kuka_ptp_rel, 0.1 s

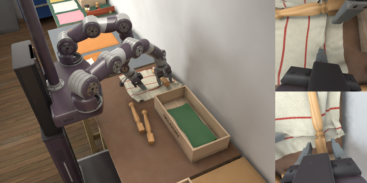R joints -28 84 -5 54 -8 38 -56, 580 65 865, 18 -1 -98, 98 -1 18, 65. L joints -10 63 18 111 -1 -42 -1, 450 114 827, 49 -11 -87, -21 -98 0, 0. Torso joints 808. Base. Camera -5 -1073 1923, 25 71 -66, 92 -38 -6

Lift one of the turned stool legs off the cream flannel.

R: PTP_REL {A1 -0.02, A2 0.09, A3 0.08, A4 -0.03, A5 -0.03, A6 -0.14, A7 0.06}
L: PTP_REL {A1 0.01, A2 0.08, A3 0.03, A4 -0.07, A5 0.00, A6 -0.05, A7 -0.01}
